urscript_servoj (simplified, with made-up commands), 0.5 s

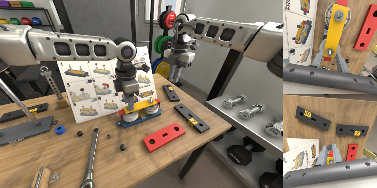R joints 108 22 -97 61 -75 97 -92, 554 -151 159, 0 0 -100, -75 -66 0, 16. L joints 111 20 -105 91 110 -82 2, 447 48 102, 0 0 -100, -91 -42 0, 38. Torso joints 230. Base. Head 0 36. Camera 128 -1 380, 81 0 -58, -1 -100 0
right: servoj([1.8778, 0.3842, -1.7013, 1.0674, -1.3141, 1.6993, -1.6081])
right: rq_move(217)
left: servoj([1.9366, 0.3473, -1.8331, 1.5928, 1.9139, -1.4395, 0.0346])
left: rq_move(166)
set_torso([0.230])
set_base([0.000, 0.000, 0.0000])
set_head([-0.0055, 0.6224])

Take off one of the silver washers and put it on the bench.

right: servoj([1.8314, 0.4759, -1.7353, 1.1491, -1.3371, 1.6295, -1.3429])
right: rq_move(254)
left: servoj([1.9134, 0.3485, -1.8438, 1.6045, 1.8885, -1.4151, 0.0452])
left: rq_move(254)
set_base([0.000, 0.000, 0.0001])
set_head([-0.0039, 0.6212])
